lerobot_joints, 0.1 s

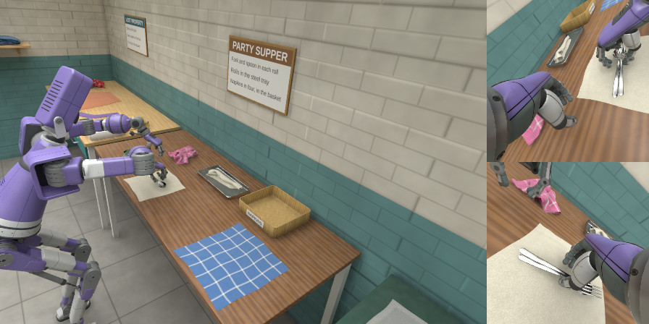R joints 124 22 -109 105 44 -72 96, 557 1 26, 7 -1 -100, 100 2 6, 28, tips 15 25 124, 24 68 125, 6 68 125, -10 40 66. L joints 105 47 -68 84 85 -61 -13, 621 181 83, 0 0 -100, -70 71 0, 32, tips 14 -24 124, 24 -70 125, 6 -71 125, -10 -40 66. Torso joints 343. Base. Camera -12 -1414 937, 57 68 -46, 79 -61 7
{"right_j1.pos": 123.5, "right_j2.pos": 21.6, "right_j3.pos": -108.5, "right_j4.pos": 104.8, "right_j5.pos": 43.5, "right_j6.pos": -72.4, "right_j7.pos": 95.7, "right_grip.pos": 29, "right_thumb_x.pos": 15.0, "right_thumb_y.pos": 25.2, "right_thumb_z.pos": 124.5, "right_index_x.pos": 23.8, "right_index_y.pos": 67.9, "right_index_z.pos": 125.4, "right_middle_x.pos": 6.2, "right_middle_y.pos": 68.1, "right_middle_z.pos": 125.5, "right_ring_x.pos": -9.9, "right_ring_y.pos": 40.5, "right_ring_z.pos": 66.1, "left_j1.pos": 104.7, "left_j2.pos": 47.2, "left_j3.pos": -68.2, "left_j4.pos": 84.5, "left_j5.pos": 85.0, "left_j6.pos": -60.8, "left_j7.pos": -12.9, "left_grip.pos": 33, "left_thumb_x.pos": 14.5, "left_thumb_y.pos": -23.6, "left_thumb_z.pos": 124.1, "left_index_x.pos": 23.8, "left_index_y.pos": -70.0, "left_index_z.pos": 125.3, "left_middle_x.pos": 6.3, "left_middle_y.pos": -70.6, "left_middle_z.pos": 125.2, "left_ring_x.pos": -10.0, "left_ring_y.pos": -40.2, "left_ring_z.pos": 65.9, "t1.pos": 342.8, "forward.pos": 0.0, "left.pos": 0.0, "turn_left.pos": 0.0}

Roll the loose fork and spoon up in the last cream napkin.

{"right_j1.pos": 123.9, "right_j2.pos": 21.7, "right_j3.pos": -108.3, "right_j4.pos": 105.0, "right_j5.pos": 44.0, "right_j6.pos": -72.6, "right_j7.pos": 95.5, "right_grip.pos": 29, "right_thumb_x.pos": 14.7, "right_thumb_y.pos": 25.2, "right_thumb_z.pos": 124.4, "right_index_x.pos": 23.7, "right_index_y.pos": 68.0, "right_index_z.pos": 125.4, "right_middle_x.pos": 6.1, "right_middle_y.pos": 68.2, "right_middle_z.pos": 125.4, "right_ring_x.pos": -9.9, "right_ring_y.pos": 40.4, "right_ring_z.pos": 65.6, "left_j1.pos": 104.8, "left_j2.pos": 47.0, "left_j3.pos": -68.2, "left_j4.pos": 84.2, "left_j5.pos": 85.1, "left_j6.pos": -60.9, "left_j7.pos": -13.2, "left_grip.pos": 33, "left_thumb_x.pos": 14.6, "left_thumb_y.pos": -23.5, "left_thumb_z.pos": 124.1, "left_index_x.pos": 23.7, "left_index_y.pos": -70.1, "left_index_z.pos": 125.2, "left_middle_x.pos": 6.3, "left_middle_y.pos": -69.8, "left_middle_z.pos": 125.1, "left_ring_x.pos": -10.0, "left_ring_y.pos": -40.3, "left_ring_z.pos": 65.3, "t1.pos": 342.8, "forward.pos": 0.0, "left.pos": -0.1, "turn_left.pos": 0.0}
